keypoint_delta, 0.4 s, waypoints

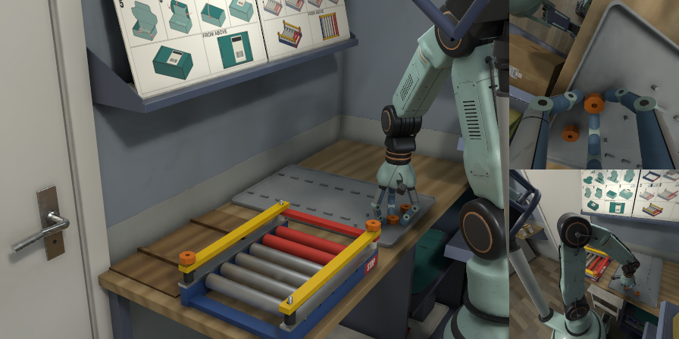R 337 654 1326, 0 100 0, -82 0 58, 39, tips 0 -27 147, 24 14 146, -23 14 147. Base. Camera 1527, 0 37 93, 100 1 0

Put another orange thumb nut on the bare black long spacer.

R500500500479499515521499485t500509499i493497500m508495499 B500500500
